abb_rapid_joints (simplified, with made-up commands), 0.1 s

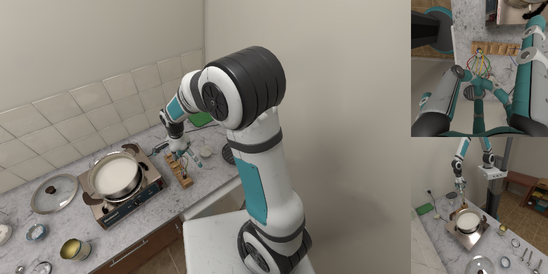R joints -26 25 116 0 39 53, 487 206 293, 0 0 -100, 89 -45 0, 0, tips 0 -6 133, 108 -35 134, 6 6 135, -6 5 134, -109 -35 133. Torso joints 972. Base. Camera 17 176 1001, 61 -11 -79, -18 -98 0
MoveAbsJ [-25.7,24.9,115.6,-0.2,39.4,52.6], v10, fine, tool0;
g_MoveTo 0.0;
Set_thumb [0.0,-5.6,133.1];
Set_index [107.6,-34.9,134.0];
Set_middle [6.3,5.7,134.7];
Set_ring [-6.5,5.4,134.4];
Set_little [-108.6,-35.3,132.8];
Set_torso [971.5];
Set_base [0.0,0.0,0.0];

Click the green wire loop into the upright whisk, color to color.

MoveAbsJ [-25.5,25.3,115.7,-0.1,38.9,52.5], v30, fine, tool0;
g_MoveTo 0.5;
Set_thumb [0.0,-2.7,131.0];
Set_index [107.2,-35.1,134.5];
Set_middle [2.4,3.6,131.5];
Set_ring [-2.5,3.6,131.5];
Set_little [-103.7,-33.4,136.6];
Set_base [0.0,-0.1,0.0];
